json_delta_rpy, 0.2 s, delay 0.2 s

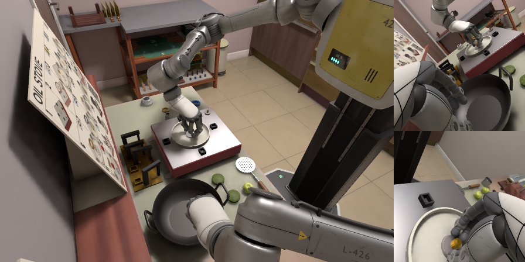R 534 -232 88, 1 1 -100, -48 88 0, 22, tips 15 32 135, 26 70 136, 7 70 136, -11 44 70. L 666 141 158, 0 -20 -98, 1 98 -20, 26, tips 15 -30 134, 25 -71 135, 7 -72 135, -11 -43 71. Base. Camera 799 350 699, -32 -64 -69, -90 44 1

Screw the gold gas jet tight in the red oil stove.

{"right": {"position": {"x": -0.5, "y": 0.1, "z": 0.3}, "rotation": {"roll": -0.2, "pitch": 0.0, "yaw": 21.1}}}
